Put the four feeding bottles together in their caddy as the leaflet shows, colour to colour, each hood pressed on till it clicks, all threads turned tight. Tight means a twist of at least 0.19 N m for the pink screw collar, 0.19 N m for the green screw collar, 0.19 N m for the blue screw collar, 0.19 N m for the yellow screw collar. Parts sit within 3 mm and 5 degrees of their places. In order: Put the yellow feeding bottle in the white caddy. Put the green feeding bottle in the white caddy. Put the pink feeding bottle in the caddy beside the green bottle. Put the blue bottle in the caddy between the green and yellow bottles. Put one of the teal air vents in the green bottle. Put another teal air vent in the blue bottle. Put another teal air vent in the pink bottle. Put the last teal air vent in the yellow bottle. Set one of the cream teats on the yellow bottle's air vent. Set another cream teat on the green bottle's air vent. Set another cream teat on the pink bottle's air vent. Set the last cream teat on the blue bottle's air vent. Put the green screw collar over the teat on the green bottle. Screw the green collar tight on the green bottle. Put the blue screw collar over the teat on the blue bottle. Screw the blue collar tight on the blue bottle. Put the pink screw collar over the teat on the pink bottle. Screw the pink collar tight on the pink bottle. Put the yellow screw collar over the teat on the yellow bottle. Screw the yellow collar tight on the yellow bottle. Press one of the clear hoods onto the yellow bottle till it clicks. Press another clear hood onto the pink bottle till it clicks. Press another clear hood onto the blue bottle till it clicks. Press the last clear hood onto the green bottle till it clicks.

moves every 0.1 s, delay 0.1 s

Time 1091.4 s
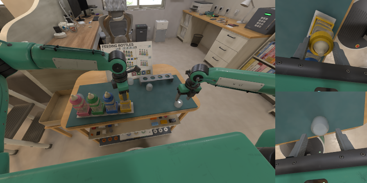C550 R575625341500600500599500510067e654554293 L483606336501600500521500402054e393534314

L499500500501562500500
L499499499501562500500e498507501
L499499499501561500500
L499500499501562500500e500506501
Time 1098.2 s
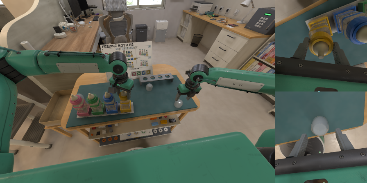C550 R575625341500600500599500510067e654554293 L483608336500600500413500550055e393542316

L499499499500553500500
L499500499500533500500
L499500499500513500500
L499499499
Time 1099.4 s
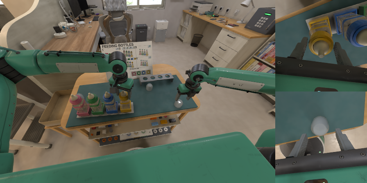C550 R575625341500600500599500510067e654554293 L483607336500600500403500524063e393542316

L500500498500439500500
L499499498500439500500e502495500
L499499499500440500500
L499499499501440500500e501491499
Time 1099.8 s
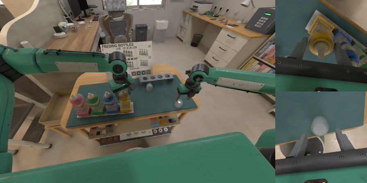C550 R575625341500600500599500510067e654554293 L483607335500600500420500441063e393540315

L500500499500439500500
L500499499500440500500
L499499499500439500500e501492499
L499499499501439500500
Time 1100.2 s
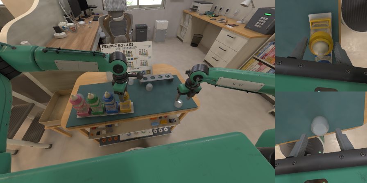C550 R575625341500600500599500510067e654554293 L483608336500600500495500400063e394537315

L499499499500440500500
L500499499500440499500e502493499
L499499499500439499500
L499499498500439500500
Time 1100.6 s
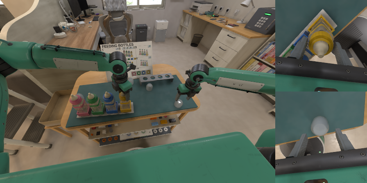C550 R575625341500600500599500510067e654554293 L483607336500600500574500432063e394533314

L499500499500439500500e503491499
L500499499501440500500
L500499499500439500500
L499499499500439499500e503489498
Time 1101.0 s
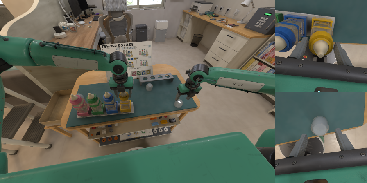C550 R575625341500600500599500510067e654554293 L483607335500600500599500514063e395529314

L499499499500440499500
L499499499500439500500
L499499499500439500500
L499499499501443500500e506488498
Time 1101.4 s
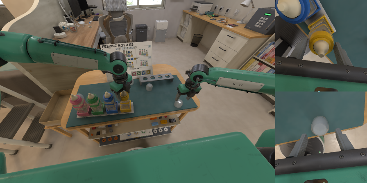C550 R575625341500600500599500510067e654554293 L483608336500600500552500585063e397525313

L500499499501464500500
L500499499500486500500
hold
hold
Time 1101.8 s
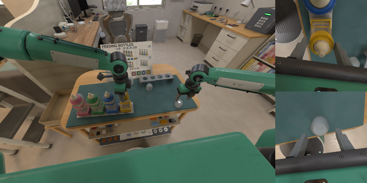C550 R575625341500600500599500510067e654554293 L483607336500600500511500599063e398521313

L499499499500523500489
L499499498500546500500e496510502
L499500499500556500500
L499500499500556500500e497512503
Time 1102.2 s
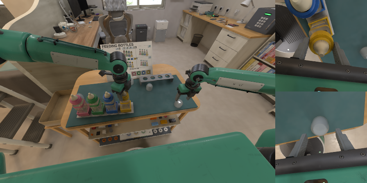C550 R575625341500600500599500510067e654554293 L483607336500600500551500586055e397523313

L499500499500556500500
L499500499500557500500e496511502
L499500499500557500500
L499499499500498500500
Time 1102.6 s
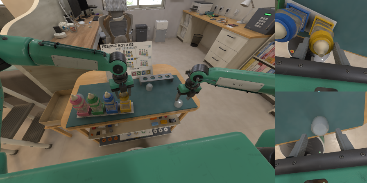C550 R575625341500600500599500510067e654554293 L483608336500600500597500523055e395528314

hold
hold
hold
hold
L500499499500513500496e501500501
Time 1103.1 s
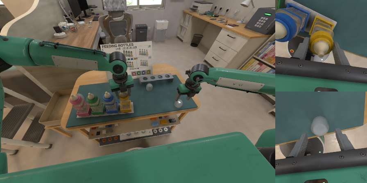C550 R575625341500600500599500510067e654554293 L483607336500600500594500533055e395529314

L500499499500528500500
L499500499500535500500
L499500499500533500500
L499500499500523500500
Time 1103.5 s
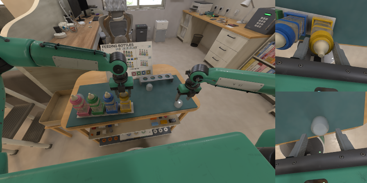C550 R575625341500600500599500510067e654554293 L483608336500600500600500504055e395530314

hold
hold
hold
R498508500 L500499499500501499516
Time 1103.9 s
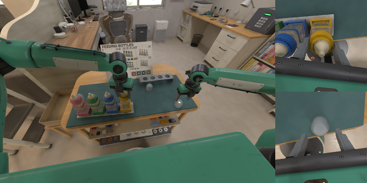C549 R575625341500600500599500510067e654554293 L483608336500600500599500484055e395532314

R497518500 L500498499
R497526500
R499528499 L499497499
R499525499 L499488499e502492498
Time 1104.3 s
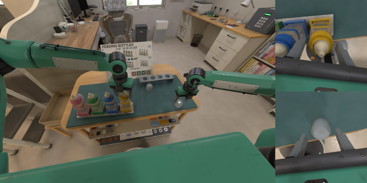C550 R574632341500600500599500510067e653555295 L483608335501600500599499484071e394532314

R499518499 L499475498e501484495
R499509499 L499458498
R500502499500500500473 L497448499
L489451501
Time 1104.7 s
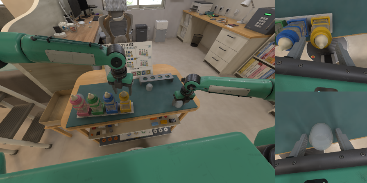C550 R574640341499600500599501510067e652558296 L483598335501600500599499483071e394526312

L479465503500499501500
L464488506
R499497500 L453508509500498500500e466510480
R499489500 L446522511e462518478
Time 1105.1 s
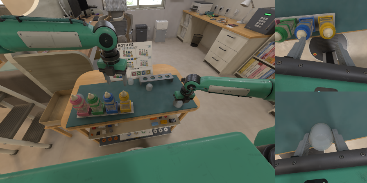C549 R574640341499600500599501510052e651558297 L475583337500600500599500484071e387521306

R497480499 L445526511500498500497e462521477
R490476498 L445529510500498500500e466522477
R479474497 L445530511
R466467497 L445529512501498500500
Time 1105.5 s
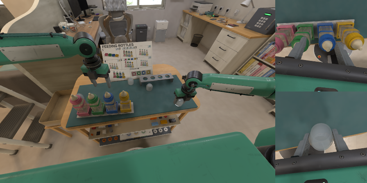C549 R573634341499600500599501510052e652556296 L452594342501600500599499487068e371529296

R457460496e478482534 L445528512
R452456495 L444529511500498501500
R452456495 L445528511500498501500
R450459495 L445529511500498500500e484517480
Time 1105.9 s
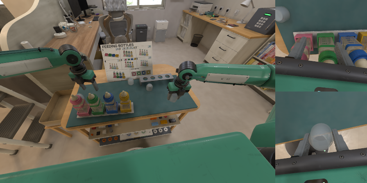C550 R557619340500600500599500510052e644550309 L429607347501600500599499489068e360538285

R447463495 L446528511501498500500e487514482
R443470495 L448527511501498500500e489513484
R441475495 L453525510501498500500
R439477494e443479535 L463519507
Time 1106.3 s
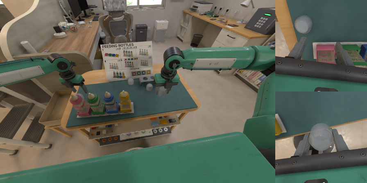C550 R535603338500600500599500510052e627541325 L407619352501600500600499492068e354544277

R438479494e441481531 L476511505500499501500
R439480494e439483526 L489505502
R440481494e439486521
R442482495e442488516
